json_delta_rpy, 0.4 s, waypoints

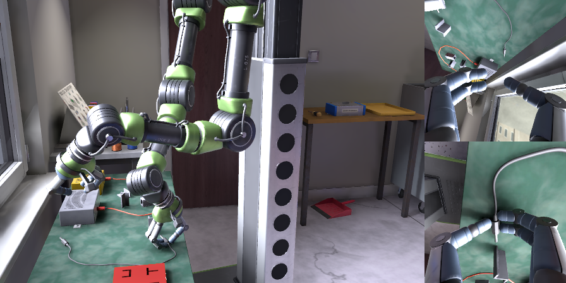R 278 157 1, 2 -9 -100, 97 26 0, 10, tips 0 -15 129, 12 12 130, -12 13 130. L 514 190 213, 3 -58 -82, 96 25 -14, 26, tips 0 22 129, 12 -21 131, -12 -21 130. Base. Camera 498 1211 610, -31 -91 -26, -95 32 0

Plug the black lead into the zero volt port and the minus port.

{"right": {"position": {"x": 0.6, "y": 0.7, "z": -1.4}, "rotation": {"roll": 0.0, "pitch": -0.1, "yaw": -0.1}, "grip": 0.00, "thumb": {"thumb_x": 0.0, "thumb_y": 8.8, "thumb_z": -3.4}, "index": {"index_x": 0.0, "index_y": -7.6, "index_z": -2.6}, "middle": {"middle_x": 0.0, "middle_y": -7.6, "middle_z": -2.3}}, "left": {"position": {"x": 0.1, "y": 0.0, "z": 0.0}, "grip": 0.20, "thumb": {"thumb_x": 0.0, "thumb_y": -0.6, "thumb_z": 0.1}, "index": {"index_x": 0.0, "index_y": -0.2, "index_z": 0.0}, "middle": {"middle_x": 0.0, "middle_y": 0.2, "middle_z": 0.0}}, "base": {"forward": -0.2, "left": 0.1, "turn_left": 0.0}}
